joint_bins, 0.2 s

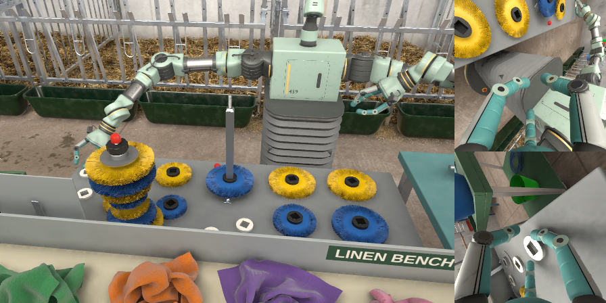R joints 61 90 -85 68 -119 30 61, 423 -826 21, 53 -48 -70, -15 76 -64, 57, tips 0 -28 147, 8 5 147, -62 36 147. L joints 96 72 -71 130 -67 83 -37, 303 166 258, -12 -72 -69, 32 -68 66, 58, tips 0 29 147, 8 -5 147, -63 -36 147. Torso joints 198. Base. Camera 1411 -168 807, -82 -9 -57, -11 99 0

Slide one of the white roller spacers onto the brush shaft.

128 127 128 126 129 128 127 102 128 128 128 128 128 128 128 128 128 128 128 128 128 128 128 128 103 128 128 128 128 128 128 128 128 128 128 128 128 128
